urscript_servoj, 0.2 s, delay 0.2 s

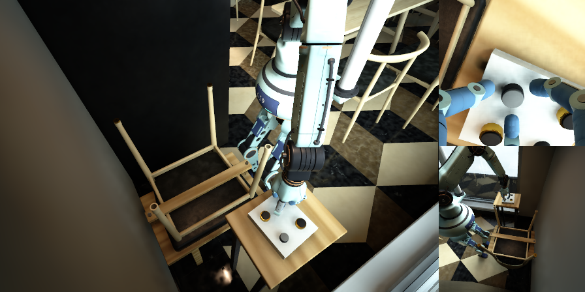R joints -50 45 103 -10 28 -31, 305 388 46, 1 0 -100, 0 100 0, 44, tips 0 -30 146, 26 15 147, -26 15 146. Torso joints 300. Base. Camera 619 564 740, -29 -53 -79, -86 51 -2
servoj([-0.8711, 0.7871, 1.7979, -0.1786, 0.4887, -0.5442])
rq_move(176)
set_thumb([0.000, -0.030, 0.146])
set_index([0.026, 0.015, 0.147])
set_middle([-0.026, 0.015, 0.146])
set_torso([0.300])
set_base([0.000, 0.000, 0.0000])

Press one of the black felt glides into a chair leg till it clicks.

servoj([-0.8708, 0.7968, 1.7927, -0.1801, 0.4838, -0.5425])
set_index([0.026, 0.015, 0.146])
